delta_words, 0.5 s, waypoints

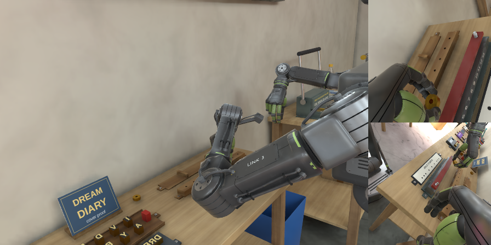R 397 384 1205, 0 100 0, -58 0 -81, 40, tips 15 19 125, 23 74 125, 6 75 126, -10 40 66, -21 39 60. L 121 436 934, 0 100 0, 15 0 -99, 19, tips 15 -29 124, 24 -62 126, 6 -64 125, -10 -42 56, -22 -41 51. Base. Camera 538, -2 29 96, 100 8 0

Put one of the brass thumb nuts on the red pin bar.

R tipaway 0 close 1t500500499i500500500m500499499r500500500l501500500 L right 100 away 90 cw 4 close 14t501484495i499508498m500509497r500500501l500500500 B499500500
